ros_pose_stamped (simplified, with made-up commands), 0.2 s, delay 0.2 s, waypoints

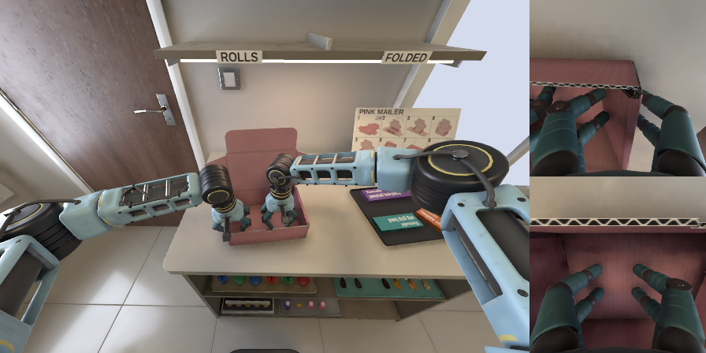R 489 -44 17, 0 0 -100, -12 99 0, 40, tips 19 -28 131, 19 28 131, -19 28 131, -19 -28 131. L 458 98 43, 20 -5 -98, -11 99 -7, 33, tips 18 26 130, 19 -23 130, -19 -20 129, -19 26 130. Base. Head 0 41. Camera 135 2 526, 75 0 -66, 0 -100 0
right_pose: {position: {x: 0.4894, y: -0.0443, z: 0.0173}, orientation: {x: 0.061, y: -0.998, z: 0.001, w: 0.000}}
right_gripper: {position: 0.0396}
right_thumb: {thumb_x: 0.0188, thumb_y: -0.0279, thumb_z: 0.1309}
right_index: {index_x: 0.0186, index_y: 0.0279, index_z: 0.1307}
right_middle: {middle_x: -0.0186, middle_y: 0.0279, middle_z: 0.1307}
right_ring: {ring_x: -0.0186, ring_y: -0.0279, ring_z: 0.1309}
left_pose: {position: {x: 0.4580, y: 0.0977, z: 0.0431}, orientation: {x: -0.059, y: 0.993, z: -0.029, w: 0.100}}
left_gripper: {position: 0.0328}
left_thumb: {thumb_x: 0.0185, thumb_y: 0.0262, thumb_z: 0.1302}
left_index: {index_x: 0.0186, index_y: -0.0229, index_z: 0.1296}
left_middle: {middle_x: -0.0186, middle_y: -0.0195, middle_z: 0.1291}
left_ring: {ring_x: -0.0186, ring_y: 0.0257, ring_z: 0.1299}
base: {forward: 0.0000, left: 0.0000, turn_left: 0.000}
head: {pan: 0.000, tilt: 0.720}

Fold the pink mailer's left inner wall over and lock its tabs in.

right_pose: {position: {x: 0.4896, y: -0.0447, z: 0.0113}, orientation: {x: 0.060, y: -0.998, z: 0.000, w: 0.001}}
right_gripper: {position: 0.0415}
right_thumb: {thumb_x: 0.0192, thumb_y: -0.0282, thumb_z: 0.1313}
right_index: {index_x: 0.0186, index_y: 0.0281, index_z: 0.1311}
right_middle: {middle_x: -0.0186, middle_y: 0.0297, middle_z: 0.1314}
right_ring: {ring_x: -0.0186, ring_y: -0.0281, ring_z: 0.1311}
left_pose: {position: {x: 0.4587, y: 0.0959, z: 0.0377}, orientation: {x: -0.058, y: 0.993, z: -0.037, w: 0.098}}
left_gripper: {position: 0.0365}
left_thumb: {thumb_x: 0.0185, thumb_y: 0.0252, thumb_z: 0.1302}
left_index: {index_x: 0.0186, index_y: -0.0270, index_z: 0.1306}
left_middle: {middle_x: -0.0186, middle_y: -0.0244, middle_z: 0.1307}
left_ring: {ring_x: -0.0186, ring_y: 0.0265, ring_z: 0.1312}
base: {forward: 0.0002, left: 0.0005, turn_left: 0.000}
head: {pan: 0.003, tilt: 0.721}
